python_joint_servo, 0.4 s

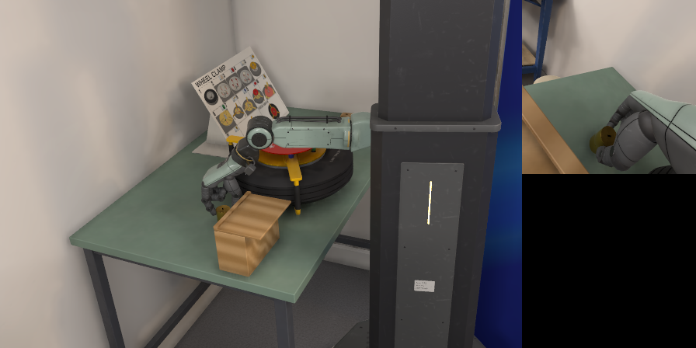R joints -97 5 88 -5 -57 8, 12 538 788, 0 0 -100, 0 100 0, 20, tips 20 28 149, 20 83 150, 8 52 89, -14 48 79. Torso joints 723. Base. Camera -1329 93 1647, 86 21 -47, 19 -98 -8
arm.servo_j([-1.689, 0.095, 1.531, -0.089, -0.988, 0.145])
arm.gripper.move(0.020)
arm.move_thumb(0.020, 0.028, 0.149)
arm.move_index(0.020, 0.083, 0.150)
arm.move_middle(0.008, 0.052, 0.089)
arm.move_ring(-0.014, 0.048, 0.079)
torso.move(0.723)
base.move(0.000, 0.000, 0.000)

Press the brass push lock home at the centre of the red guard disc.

arm.servo_j([-1.689, 0.093, 1.548, -0.088, -1.002, 0.143])
arm.gripper.move(0.004)
arm.move_thumb(0.021, 0.050, 0.144)
arm.move_index(0.023, 0.063, 0.145)
arm.move_middle(0.008, 0.051, 0.082)
arm.move_ring(-0.014, 0.048, 0.074)
